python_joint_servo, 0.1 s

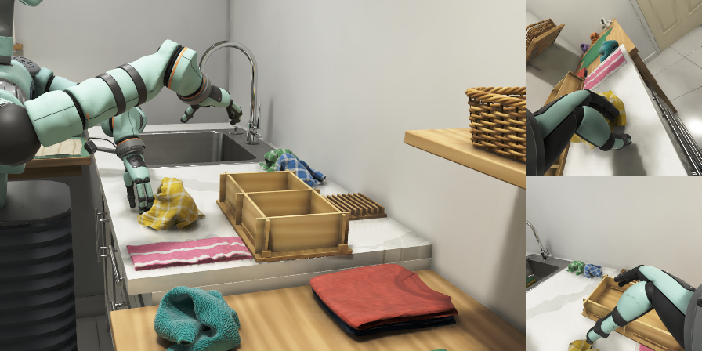R joints 10 92 18 107 137 -66 53, 456 -336 240, 0 71 -71, 100 0 0, 81, tips 13 -10 103, 18 89 104, 3 90 105. L joints 81 4 -68 97 74 -83 61, 322 -224 24, 0 1 -100, -34 94 1, 36, tips 13 -15 105, 17 -64 105, 3 -64 105. Torso joints 240. Base. Camera 165 -1451 443, 33 90 -27, 94 -34 3
right.servo_j([0.169, 1.603, 0.317, 1.871, 2.392, -1.159, 0.917])
right.gripper.move(0.081)
right.move_thumb(0.013, -0.010, 0.103)
right.move_index(0.018, 0.089, 0.104)
right.move_middle(0.003, 0.090, 0.105)
left.servo_j([1.416, 0.065, -1.189, 1.695, 1.287, -1.450, 1.058])
left.gripper.move(0.036)
left.move_thumb(0.013, -0.015, 0.105)
left.move_index(0.017, -0.064, 0.105)
left.move_middle(0.003, -0.064, 0.105)
torso.move(0.240)
base.move(0.000, 0.000, 0.000)

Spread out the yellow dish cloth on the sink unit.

left.servo_j([1.393, 0.062, -1.207, 1.686, 1.257, -1.428, 1.045])
